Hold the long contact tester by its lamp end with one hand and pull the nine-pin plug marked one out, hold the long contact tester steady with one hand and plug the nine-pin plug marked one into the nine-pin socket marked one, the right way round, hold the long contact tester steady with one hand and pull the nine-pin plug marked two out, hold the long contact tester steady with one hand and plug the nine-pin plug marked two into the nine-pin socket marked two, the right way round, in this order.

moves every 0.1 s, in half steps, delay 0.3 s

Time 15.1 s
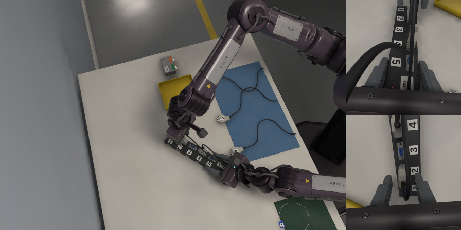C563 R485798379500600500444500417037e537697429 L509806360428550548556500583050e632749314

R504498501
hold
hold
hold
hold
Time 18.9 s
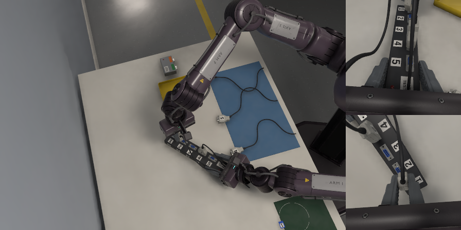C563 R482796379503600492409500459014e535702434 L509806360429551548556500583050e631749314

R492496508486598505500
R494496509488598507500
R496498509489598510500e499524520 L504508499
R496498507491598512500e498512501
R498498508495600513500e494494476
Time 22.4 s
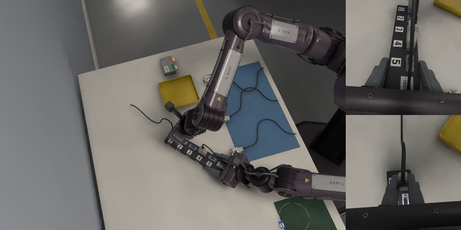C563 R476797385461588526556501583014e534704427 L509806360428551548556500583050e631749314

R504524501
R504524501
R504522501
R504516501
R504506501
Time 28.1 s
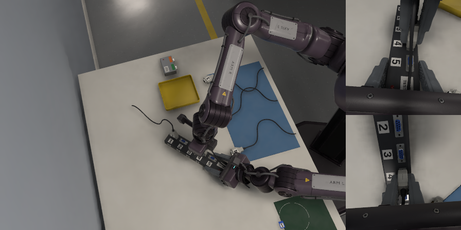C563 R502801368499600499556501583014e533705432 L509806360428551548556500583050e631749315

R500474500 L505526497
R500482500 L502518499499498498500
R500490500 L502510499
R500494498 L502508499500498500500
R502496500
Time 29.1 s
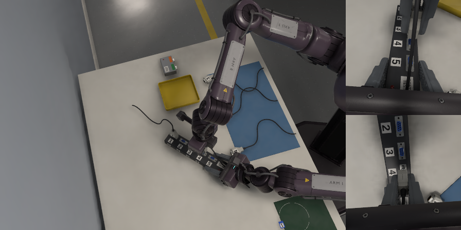C563 R502796368500600500556501583014e534703432 L509806360429551548556500583050e631749314

R482500514500436500500
R477498517500422500500
R477498517500412500500e504492493
R480498516500408500500
R482498514500408500500
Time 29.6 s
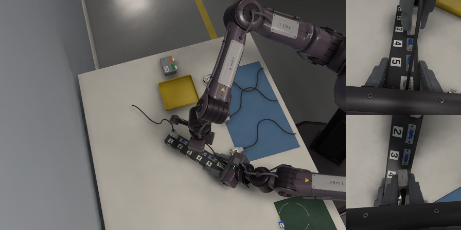C563 R499796370500600500526500597014e535702432 L509806360429551548556500583050e631749314

R485498513500408502500
R487498511500408502500
R487498509500408500500e503494486
R487498509500408500500e498502489
R489500510500408500500e496506493
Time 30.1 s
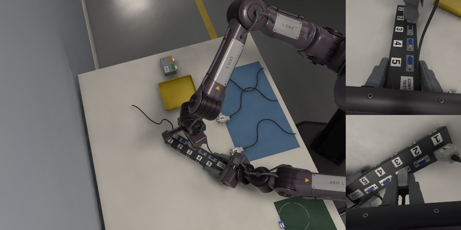C563 R493796374500600500442500582014e537698431 L509806360429551548556500583050e631749314

R492500508500408500500e498502489
R492500508500408500500e498502491
R490498508500408502500e498502491
R488500507500408502500e498504491
R488502507500412500500e501502488
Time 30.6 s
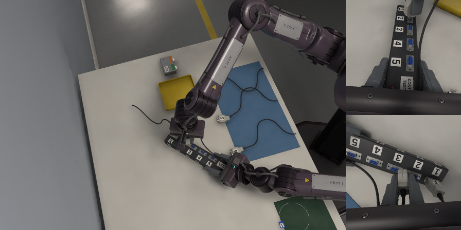C563 R490796376501600500400500506014e538696429 L509806360428551548556500583050e631749314

R490506508500424500500e502498482
R492506506500440500500e502496482
R495504505500462500500e499500485
R499504504500480500500
R500502502500492502500
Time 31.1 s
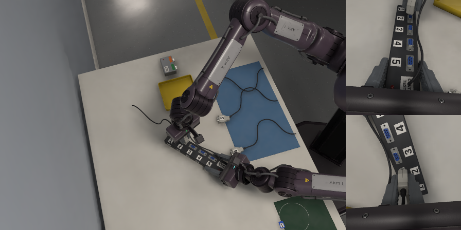C563 R486797378500600500429500430014e538696428 L509806360428551548556500583050e631749314

hold
R502498500500500500500
hold
R504498501
hold
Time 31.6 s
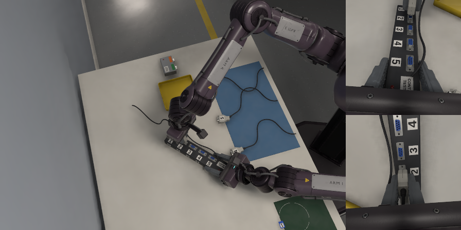C563 R485798379499600500444499417014e539695427 L509806360428551548556500583050e631749314

R504500501502498499500
R504502501
R502504499500500500500
R502506500
R502508500
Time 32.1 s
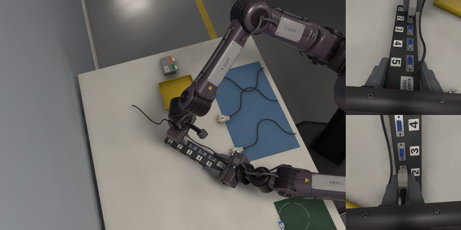C563 R485799379500600501445501417014e539695426 L509806360428551548556500583050e631749314

R504510501
R504512501
R504518501
R504522501
R504524501
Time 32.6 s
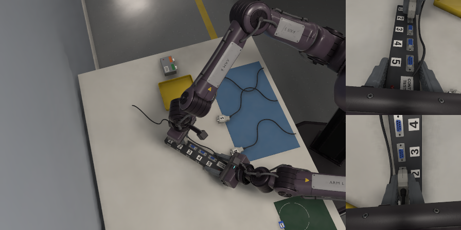C563 R485800379500600500444500417014e538696426 L509806360428551548556500583050e631749314

hold
R504512501
R504504501
R504496501
R504488501
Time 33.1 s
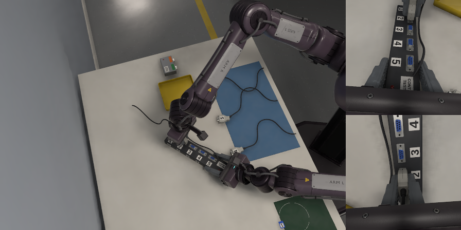C563 R485801379500600500444500417014e538697426 L509806360428550548556500583050e631749315

hold
L505508497
hold
R504492499
L504508499
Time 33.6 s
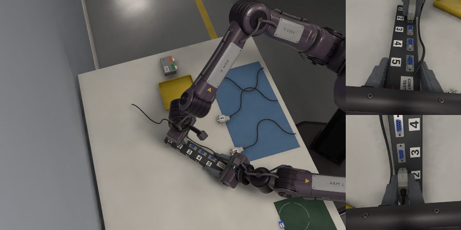C563 R485801379500600501444501417014e538696426 L509806360428550549556500583050e632749314

R502496499 L504504499
R502500500500500500540 L504500499499498498520
R504500501500500500540
R503498503500500500540
R503498503500500500540
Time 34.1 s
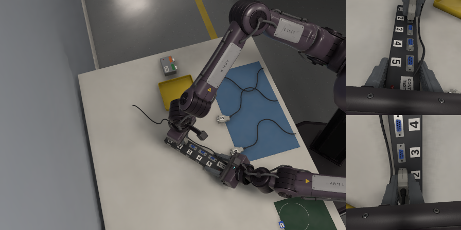C563 R485801379500600501445501417014e538696426 L509806360428550548556500583050e632749314

R504496501500500502540
R504498501500500502540
R504500501500500500500
hold
R502498500
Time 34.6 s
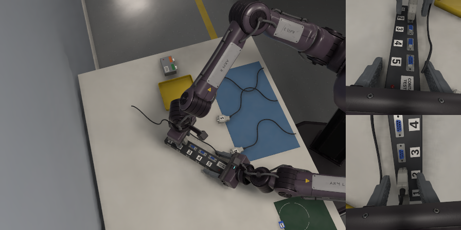C563 R485801379500600500445500417051e538696426 L509806360428550548556500583070e632749314

hold
R504496501 L504496501
R504486501 L509492498
R502470500 L516486492
R504444501 L527474484
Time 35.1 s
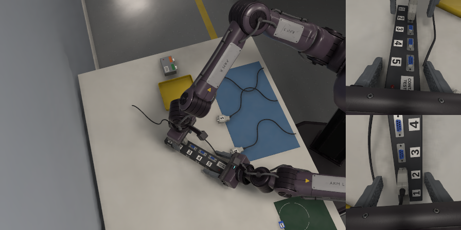C563 R485801379500600500445500417070e538696426 L509806360428550548556500583070e632749314

R504422501500504500500 L536464478
R507416498500522500500 L548450471
R509426496502546500500e508490500 L555438468
R512450493500570500500e488514505 L558424463
R512474493500588500500e483522504 L558418463
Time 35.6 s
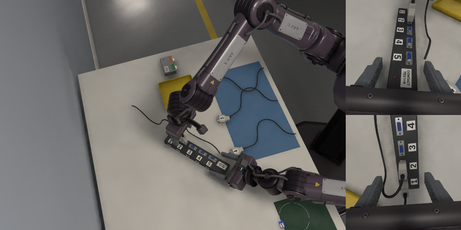C563 R485787379500600500442500419070e542691427 L515800356428550548555500583070e637745307

R512486493500594498500 L556422466
R513490491500594500500 L550430471
R515494491500594500500 L536448480
R515496491500594500500 L521468489
R513496491500594500500 L511486497
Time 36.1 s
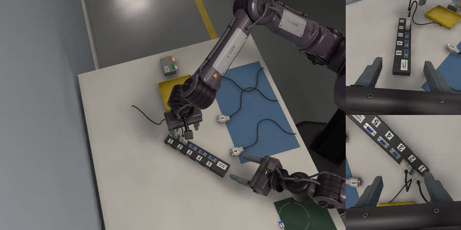C563 R488777377501600500402501481070e541691430 L530780345428550548555500583070e653734294

R513498491500596500500
R515500489500596500500e498500489 L502498500
R517500490500594500500e501496486
R515498489500594500500e498504489 L504498499
R515502491500596500500e497504489
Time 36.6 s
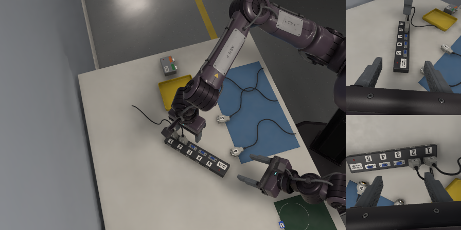C563 R491777374501600500426501567070e539695432 L534774343428550548556500583070e658730292

R515506491500596500500
R513512491500594500500e497506489
R512524493500592500500
R515538491500584500500
R510566494500552500500
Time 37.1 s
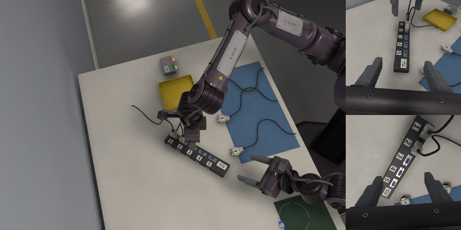C563 R494778370500600499508501600070e538695431 L534774343428550548556500583070e658730292

R504590499500518500500
R504594501
R504582501
R503558503
R503532503500500502460
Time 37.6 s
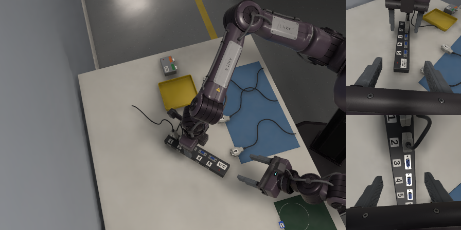C563 R496796369501600500556500583070e534702431 L534774343428550548556500583070e658730292

R504512501500500502460
R502502499500500500460
R502498500500500500500
hold
R503496503500500500460
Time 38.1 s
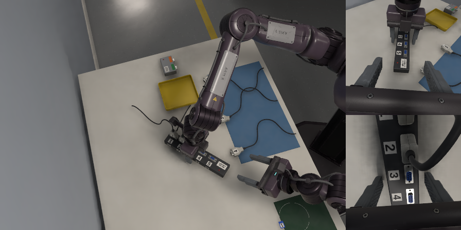C563 R496808369500600500555500583070e532708429 L534774343428550548556500583070e658730292

R504498501500500500490
R502498500500500500490
R502498500500500500490
hold
hold
hold
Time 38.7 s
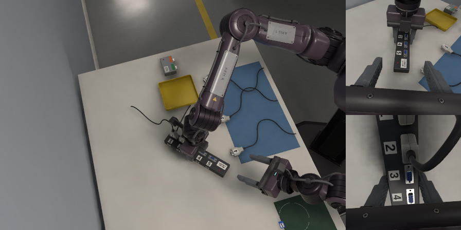C563 R495808369500600500555500583049e532708429 L534774343428550548556500583070e658730292

hold
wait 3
R497496497500494500500
R488496491500486500500
R477496486500474500500
R469496482500462500500
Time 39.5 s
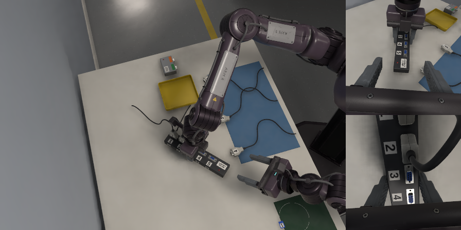C563 R495808369500600500555500584049e532708429 L534774343428550548556500583070e658730292

R469496482500454500500
R471496485500450502500
R476496488500448502500
R479496493500448502500
R483496494500446502500
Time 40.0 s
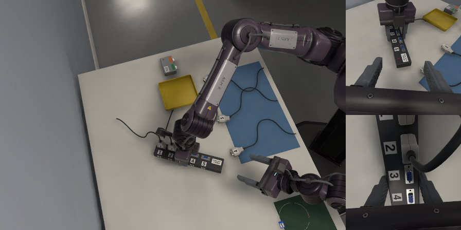C563 R487808365501600500524500597049e533707420 L534774343428550548556500583070e658730292

R485496494500448502500 L504498501
R486496497500448502500
R488496497500448502500
R490496498500448500500e503508480
R492496498500448500500e499512485
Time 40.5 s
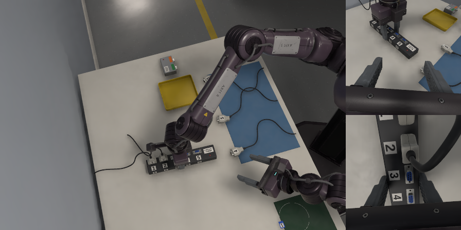C563 R481808362501600500473500596049e534706412 L534774343428550548556500583070e658730292

R494496501500448502500e497514489
R494496501500446500500e497518487
R492496500498448500500e497518487
R492496498500448500500e497520487
R492496498500446502500e495522486
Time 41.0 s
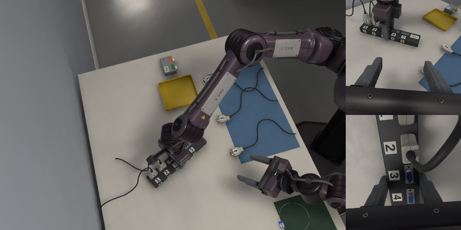C563 R478808362500600500429500570049e535707409 L534774343428550548556500583070e658730292

R492496498500448500500e497522485
R490496498500452500500e497526487
R490496498498456501500e495526486
R494498499500468502500e497522485
R500498500500482500500
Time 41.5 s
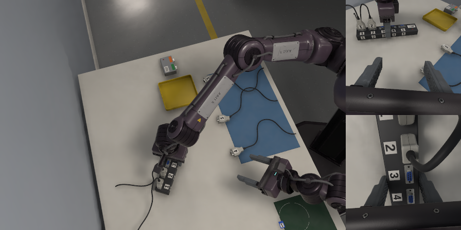C563 R475808361501600500404501526049e534711407 L534774343428550548556500583070e658730292

R504496501498492500500
hold
hold
hold
hold
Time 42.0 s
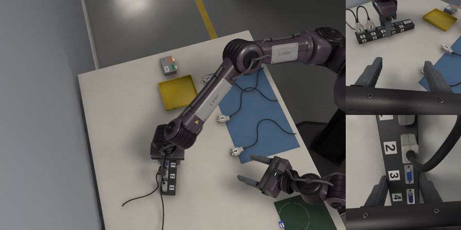C563 R473808361500600500400500505049e533714406 L534774343428550548556500583070e658730292

hold
hold
hold
hold
hold
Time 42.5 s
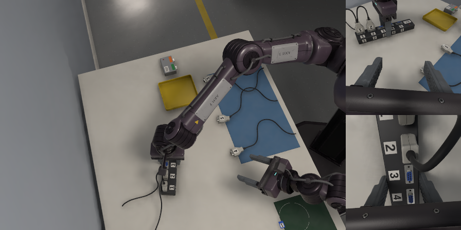C563 R473808361500600500400500505049e533714406 L534774343428550548556500583070e658730292

hold
hold
hold
hold
hold
